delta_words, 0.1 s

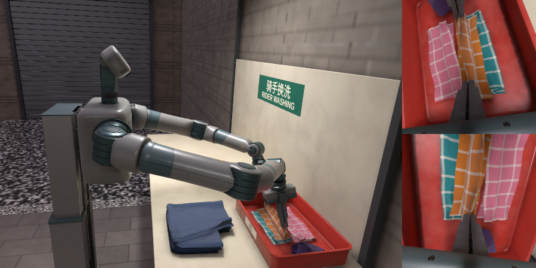R 379 698 1032, 24 97 -9, 97 -22 13, 3. L 353 698 1220, 26 91 -33, -97 23 -13, 2. Base. Camera 775, 1 29 96, 100 -4 0

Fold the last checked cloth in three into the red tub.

R left 11 down 14 near 1 tipaway 0 close 3 L left 11 down 14 near 1 tipaway 0 close 2 B500500500
